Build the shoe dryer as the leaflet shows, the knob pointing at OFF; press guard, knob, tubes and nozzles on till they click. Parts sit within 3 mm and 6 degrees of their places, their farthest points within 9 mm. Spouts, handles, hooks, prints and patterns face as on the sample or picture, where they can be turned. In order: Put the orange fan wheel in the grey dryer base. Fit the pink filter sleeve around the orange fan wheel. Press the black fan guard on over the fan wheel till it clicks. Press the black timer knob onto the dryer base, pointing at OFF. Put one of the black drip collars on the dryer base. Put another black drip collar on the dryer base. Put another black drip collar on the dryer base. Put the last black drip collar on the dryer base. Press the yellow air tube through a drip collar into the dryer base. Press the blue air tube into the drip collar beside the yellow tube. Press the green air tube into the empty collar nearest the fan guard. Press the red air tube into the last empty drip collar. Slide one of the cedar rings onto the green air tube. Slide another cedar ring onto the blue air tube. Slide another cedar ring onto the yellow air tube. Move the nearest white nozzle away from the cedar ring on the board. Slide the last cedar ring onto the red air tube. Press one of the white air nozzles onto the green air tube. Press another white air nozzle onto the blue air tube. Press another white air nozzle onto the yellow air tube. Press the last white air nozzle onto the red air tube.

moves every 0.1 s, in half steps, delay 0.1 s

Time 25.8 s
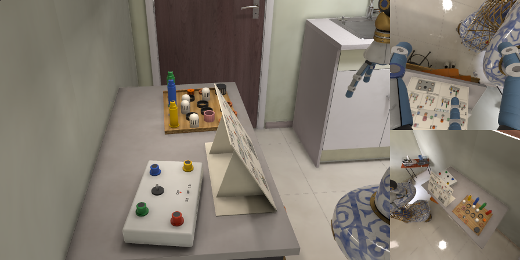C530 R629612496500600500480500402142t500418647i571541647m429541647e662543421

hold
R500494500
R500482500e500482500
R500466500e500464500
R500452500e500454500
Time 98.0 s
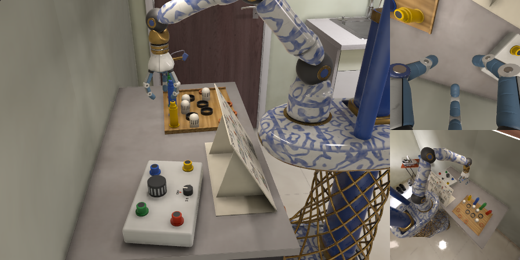C530 R467628536500600499494499400065t500460647i535520647m465520647e538538506

R503492613500514500500e478514548
R506494610500512500500e479516549
R510496610503512501500e482516551
R515496611503514501500e484518552
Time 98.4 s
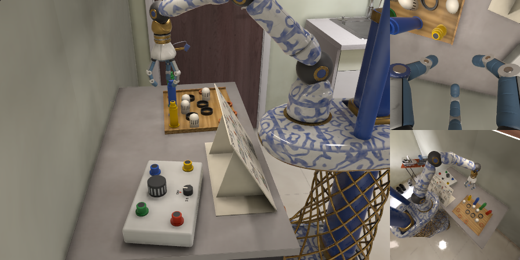C530 R468627560500600499485499401065t500460647i535520647m465520647e533541516

R518494609500514500500e486518555
R523494609500514500500e487520559
R526494608501514502500e491520558
R528498605501514502500
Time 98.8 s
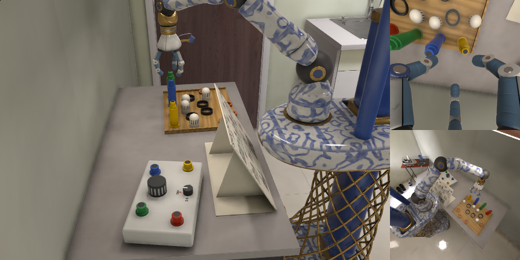C530 R472626584500600499475499403065t500460647i535520647m465520647e530545528

R528504607500514500500
R530512606502514499500
R529524603503514501500
R529536598501514502500
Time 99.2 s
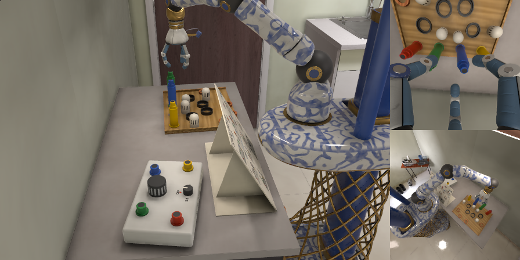C530 R478628606500600499465499406065t500460647i535520647m465520647e529552542

R527552593500512500500
R524566585502510499500
R520580570503510501500
R515590554501508502500e494562543
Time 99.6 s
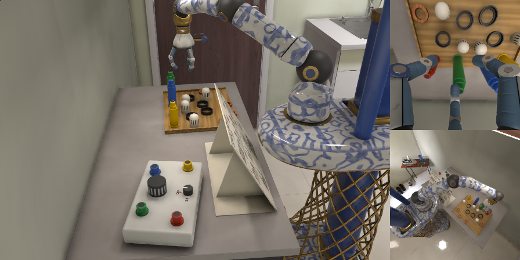C530 R483640625500600499457499410065t500460647i535520647m465520647e528563558

R512600540501506502500e490564534
R508604529
R505600517503502501500
R501588508
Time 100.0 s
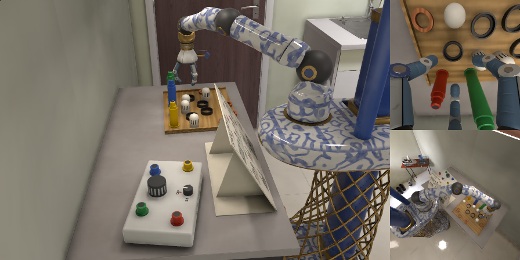C530 R485661634499600499454498411065t500460647i535520647m465520647e527577567

R499564503
R500540500
R500518500
hold
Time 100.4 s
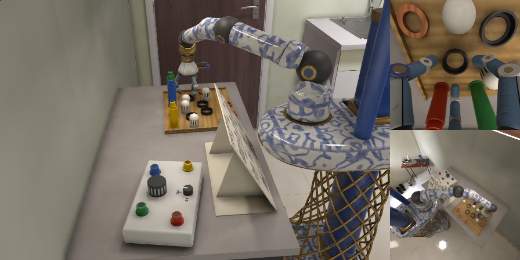C530 R486674634499600499453499412065t500460647i535520647m465520647e526584569

hold
hold
hold
R499508498
R497516499497502499500
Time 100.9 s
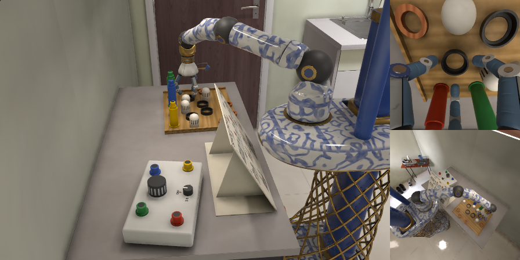C530 R485674634499600500453499411065t500460647i535520647m465520647e526585569

R498524501
R500524500
R502522499
R500514500
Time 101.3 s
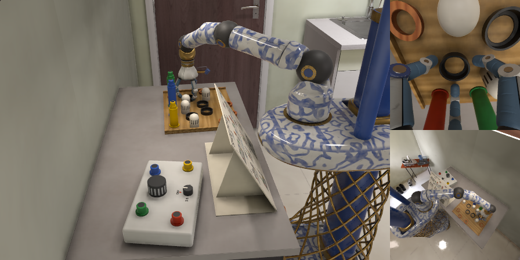C530 R485679634499600498453498412065t500460647i535520647m465520647e526589570

hold
R500502500
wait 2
Rt500504500i497498500m503498500
Rt500506500i496497500m505497500
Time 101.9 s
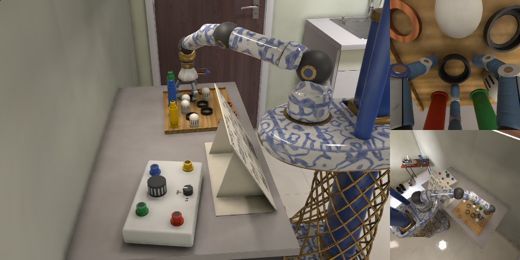C530 R485681634499600498453498412065t500460647i535520647m465520647e526590570

Ri496497500
Rt500506500i495497500m505497500
Rt500506500i495498500m505497500
Rt500506500i495498500m505497500
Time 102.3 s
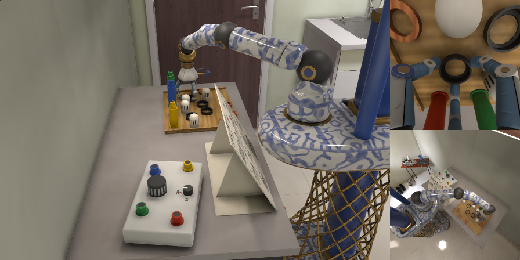C530 R485681634499600498453498412053t500467647i531517647m470517647e526590570

Rt500503499i496498499m504497499
Rt500507497i491494496m510494496
Rt500511495i485491494m515491493
hold
R500498500m514492495
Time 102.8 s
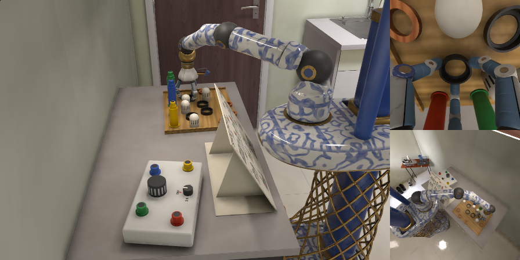C530 R485681634499600498453498412049t500468646i529517646m472516646e526590570

R500484500
R500466500t500511497
R499442498
R498420494500502500500
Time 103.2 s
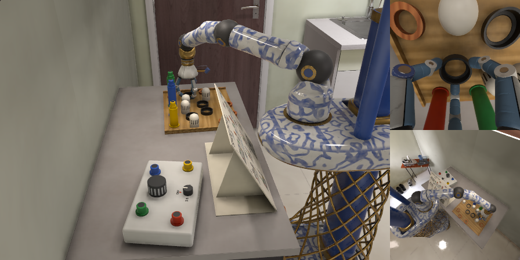C530 R485676634499600498453498412049t500468646i529517646m472516646e527587570

R498404490500504500500e501444476
R496396484500506500500e500444472
R492394475500508500500
R488396464499510498500
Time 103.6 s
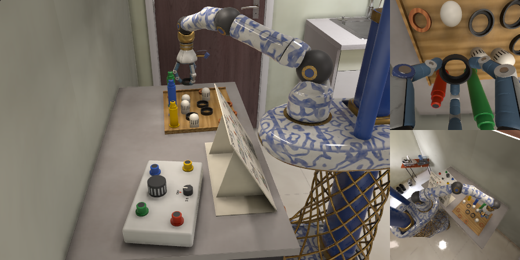C530 R484655632499600499450498414049t500468646i529517646m472516646e527576566

R485406452499512498500
R480416439499514498500
R473432423500514500500
R468448411500514500500
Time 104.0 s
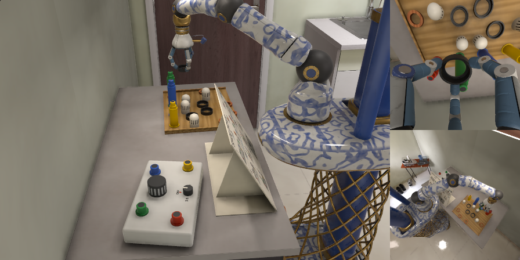C530 R481636620499600499442499419049t500468646i529517646m472516646e527563556

R467468403499514498500e491464426
R467486401497516499500e490476427
R465502398497516499500
R466512395500514500500
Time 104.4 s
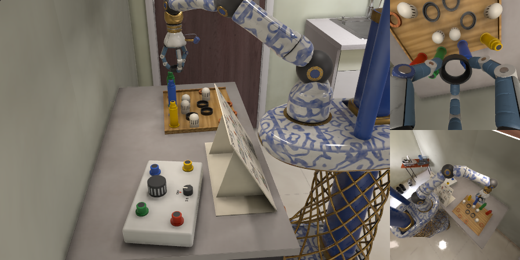C530 R474630600499600499433499426049t500468646i529517646m472516646e526554541

R471516397500514500500
R475518396498516501500
R479518396497516499500e501490433
R485518394499514498500e504492429
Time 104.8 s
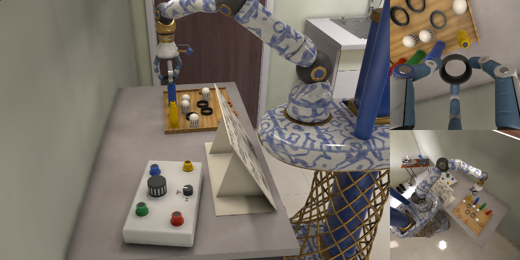C530 R468634577499600499425498434049t500468646i529517646m472516646e526550526

R491520392500514500500e510488429
R498518393500514500500
R503518395499514498500
R507518394499514498500m515493495
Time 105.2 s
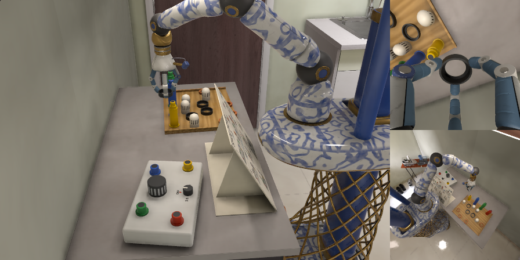C530 R467638555499600500418499442049t500468646i529517646m472516646e528548511

R513518393498516501500e526488437
R520518395498516501500e530488436
R524518395500514500500
R528518398500514500500
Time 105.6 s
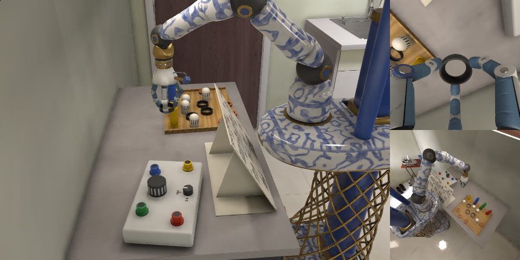C530 R470642532499600499412499452049t500469646i529517646m472517646e533545497

R532518398499514498500
R537518399497514499500e539492447
R537518401498512501500
R538520403500510500500
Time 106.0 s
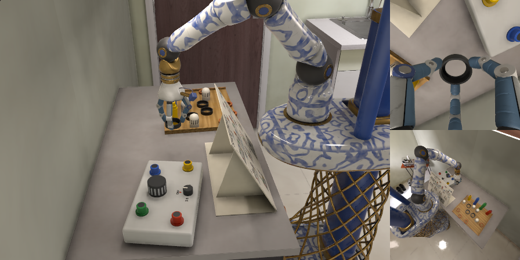C530 R477646510499600499408499461049t500469646i529517646m472517646e542542486

R537524401499506498500
R536528403499504498500
R532530414e528510458
R528532426e523514461
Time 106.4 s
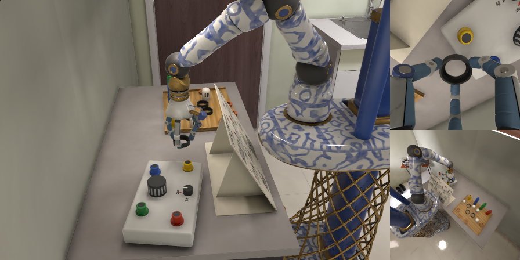C530 R485652489500600499406500466049t500469646i529517646m472517646e550542476

R519530451
R510524477
R503514492
hold
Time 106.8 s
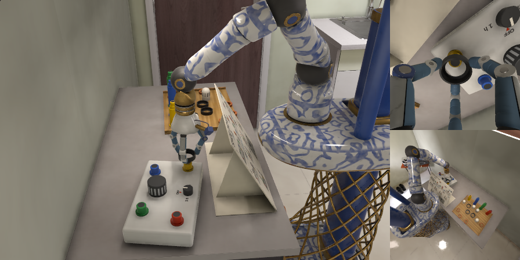C530 R489658480500600499406500466049t500469646i529517646m472517646e552545470

hold
hold
hold
R501510502498502501500
R502520504
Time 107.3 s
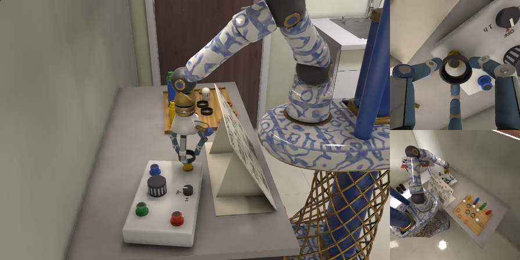C530 R489658480500600499406500466049t500469646i529517646m472517646e552545470

R502524504
R500522500
R500526500
R500530500
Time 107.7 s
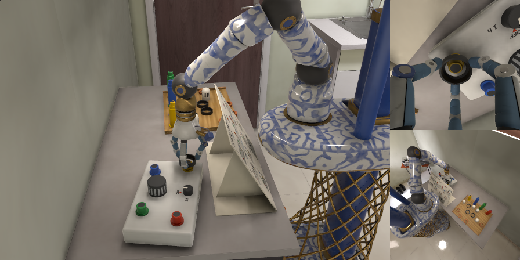C530 R489663481500600498406499467049t500469646i529517646m472517646e550547470

R500528500
R502520499
R501510502
hold
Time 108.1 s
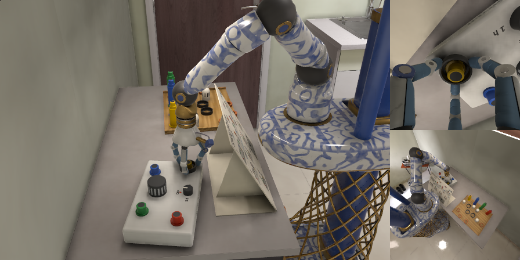C530 R489668481500600499406499467049t500469646i529517646m472517646e547549470

R500500500
hold
Rt500508498i488495497m510494497
Rt500503499i496498499m504498499
Rt500499500i501500500m499500500
Rt500499500i501500500m499501500
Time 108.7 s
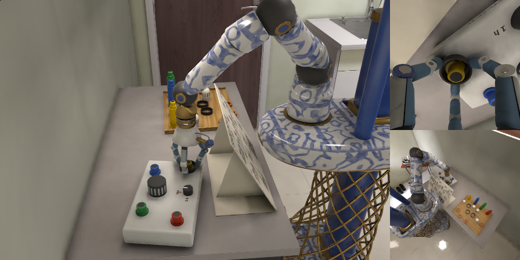C530 R489669481500600498406499467050t500468646i529517646m471517646e547549470

Rt500498500i502501500m499501500
Rt500498500i502501500m498501500
Rt500493500i505503500m495503500
hold
Ri503502500
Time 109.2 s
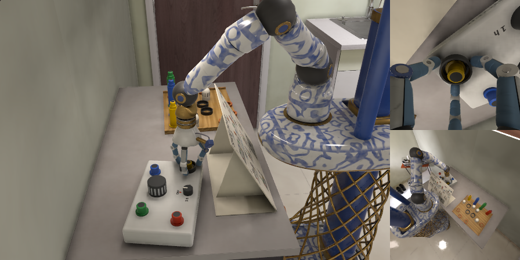C530 R489669481500600498406499467060t500463647i534519647m467519647e547549470

hold
R500498500m499500500
R500484500
R499468503
R497448519500502500500e519476510
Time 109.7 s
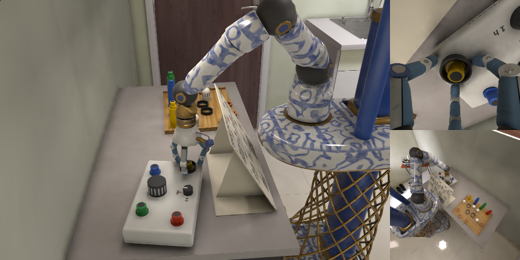C530 R489667480500600498406499467065t500460647i535520647m465521647e548549470

R492436538500506500500e518472518
R485440564500512500500e506474530
R481452587500518500500e489480537
R478464600500524500500e478490537
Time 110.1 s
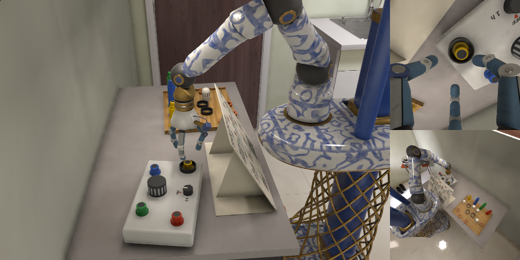C530 R487655488499600498404499471065t500460647i535520647m465520647e551543474

R479474603499528498500e469500534
R478480606502532499500
R480484605502534499500
R485486607502534499500
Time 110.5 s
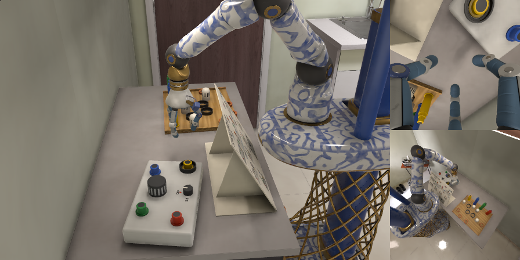C530 R482649510499600498400499490065t500460647i535520647m465520647e545542482

R490486608500534500500
R496486607500534500500e466512540
R500486608500534500500e467514537
R507486607502532499500
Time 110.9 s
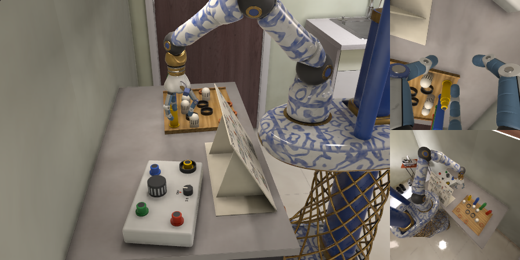C530 R480646533499600498401500516065t500460647i535520647m465520647e537544491

R511484606502532499500
R518486607502534499500
R521488606501534502500e475512549
R525496604501534502500
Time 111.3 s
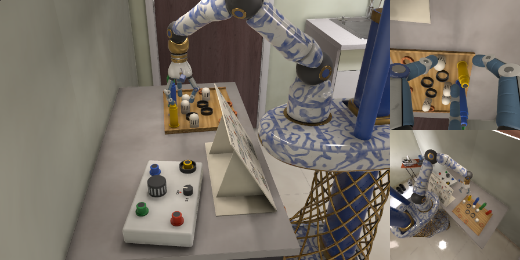C530 R482643556500600499408500539065t500460647i535520647m465520647e531546501

R526510602502532499500
R522536592502530499500
R520558582502530499500
R515580563500524500500e463554547
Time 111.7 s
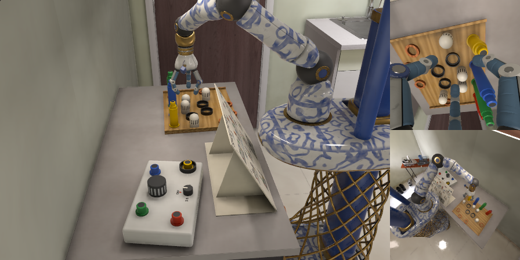C530 R487646577499600499420500560065t500460647i535520647m465520647e525551513

R511592543500516500500e464558538
R505592524503510501500e471552529
R503584512e479542522
R502562504501502502500e484534513
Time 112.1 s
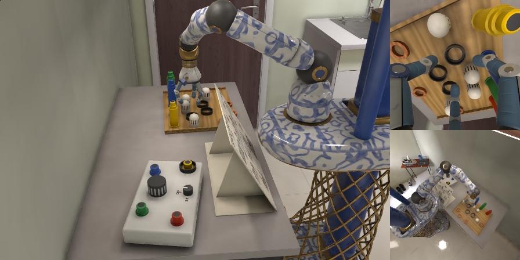C530 R489664587500600499429501570065t500460647i535520647m465520647e517563522

R500540500e490522508
R502518499
hold
hold
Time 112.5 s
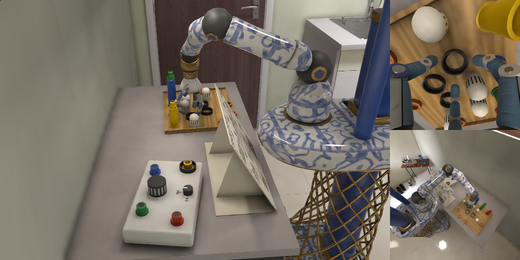C530 R489674588499600499430500571065t500460647i535520647m465520647e515568525

hold
hold
R500500500e513478521
Re525458541
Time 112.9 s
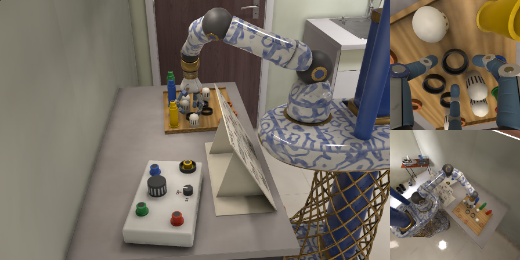C530 R490674588499600499430500571065t500460647i535520647m465520647e515568525

Re532454552
Re532460552
Re534466551
R500500500e534472551
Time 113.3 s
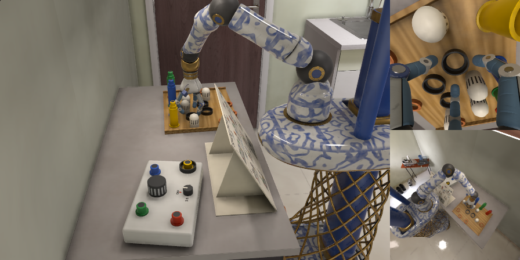C530 R490674588499600499430500571065t500460647i535520647m465520647e521559534

R498500501e527480541
hold
hold
hold
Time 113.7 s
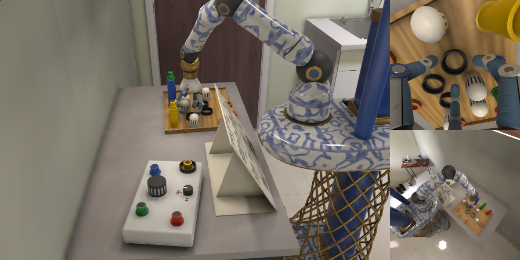C530 R489674588499600499430500571065t500460647i535520647m465520647e526555542

R502508499500498500500
R502516499
R500524500
R500526500
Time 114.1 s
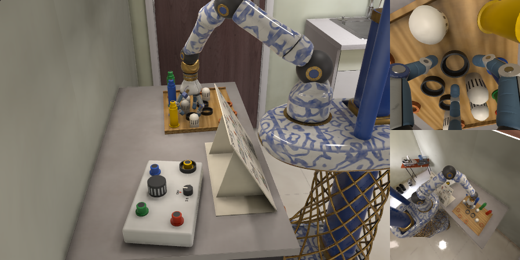C530 R489676588499600499429500570065t500460647i535520647m465520647e526556543

R500522500
R500514500
R500508500
hold
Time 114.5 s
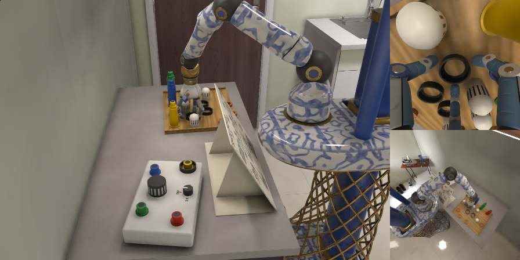C530 R489680588499600499429500571065t500460647i535520647m465520647e524559544

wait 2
Rt500505500i496498500m504497500
hold
Rt500505500i496498500
Rt500505500i496497500m504498500
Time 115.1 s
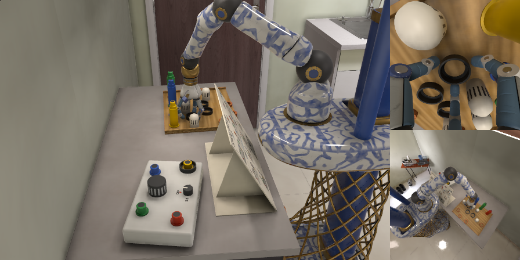C530 R489681588499600499429500571058t500464647i533519647m468518647e524559544

Rt500505500i496497500m504498500
Rt500505500i496497500m504498500
Rt500501500i499499500m501499500
Rt500505498i493496498m507496498
Rt500509497i488493496m512493496
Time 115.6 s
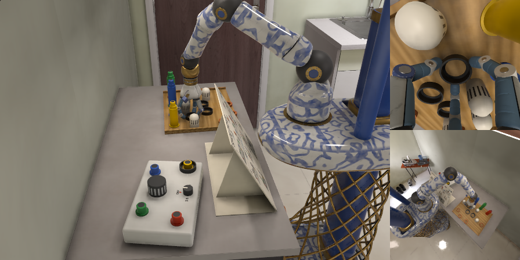C530 R489681588499600499429500571052t500467647i530517647m470517647e524559544

Rt500511496i485492494m515492494
R500492500m514492495
R500478500
R501456497i486493495
